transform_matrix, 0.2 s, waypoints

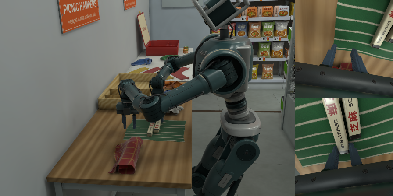R 346 -97 25, 0 1 -100, 100 -1 0, 25. L 473 68 62, 1 0 -100, -100 1 -1, 36. Base. Camera 175 1444 706, 14 -93 -34, -99 -13 -4
right matrix: 0.007 1.000 -0.003 0.346 1.000 -0.007 0.009 -0.097 0.009 -0.003 -1.000 0.025; gripper: 0.025
left matrix: -0.010 -1.000 0.006 0.473 -1.000 0.010 0.002 0.068 -0.002 -0.006 -1.000 0.062; gripper: 0.036
base: 0.000 0.000 0.000

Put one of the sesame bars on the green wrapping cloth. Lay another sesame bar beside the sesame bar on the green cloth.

right matrix: 0.008 1.000 -0.003 0.347 1.000 -0.008 0.011 -0.097 0.011 -0.004 -1.000 0.016; gripper: 0.023
left matrix: -0.010 -1.000 0.017 0.473 -1.000 0.010 0.006 0.068 -0.006 -0.017 -1.000 0.062
